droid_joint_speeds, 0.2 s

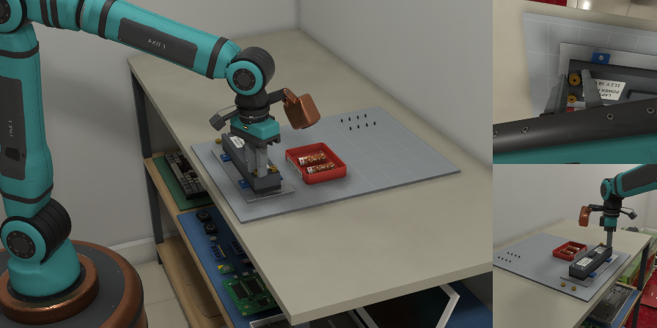R joints 22 2 107 0 71 -58, 616 -226 73, 0 0 -100, -58 82 0, 22. Camera 541 -1786 898, 3 89 -46, 100 -7 -7

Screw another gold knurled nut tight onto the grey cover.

[-0.01, 0.00, 0.00, -0.02, 0.01, -1.98, 0.80]
